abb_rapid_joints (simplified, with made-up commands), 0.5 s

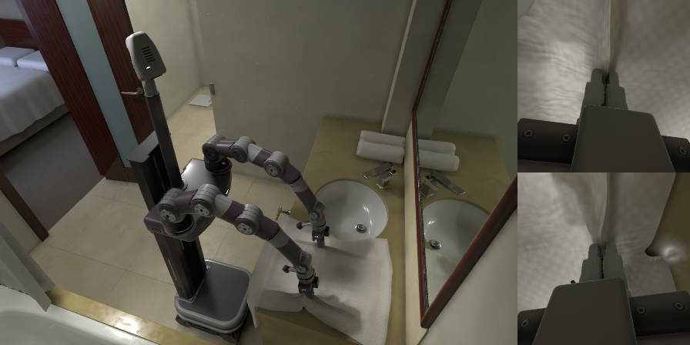R joints -2 65 33 41 0 30 2, 607 -171 833, 19 1 -98, 0 -100 -1, 7. L joints -10 74 12 56 0 27 9, 608 90 834, 19 -4 -98, -1 -100 4, 6. Torso joints 805. Camera 667 -857 2094, -27 71 -65, 95 32 -4
T_ROB_R: MoveAbsJ [-1.9,65.5,32.7,40.9,0.0,29.7,2.1], v10, fine, tool0;
T_ROB_R: g_MoveTo 6.8;
T_ROB_L: MoveAbsJ [-10.2,74.4,11.8,55.5,0.4,26.8,9.4], v10, fine, tool0;
T_ROB_L: g_MoveTo 6.2;
Set_torso [804.9];

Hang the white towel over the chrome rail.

T_ROB_R: MoveAbsJ [-5.7,34.3,51.0,66.9,0.2,14.7,5.6], v300, fine, tool0;
T_ROB_R: g_MoveTo 6.5;
T_ROB_L: MoveAbsJ [-8.4,46.6,25.6,85.7,2.9,8.9,4.9], v300, fine, tool0;
T_ROB_L: g_MoveTo 7.0;
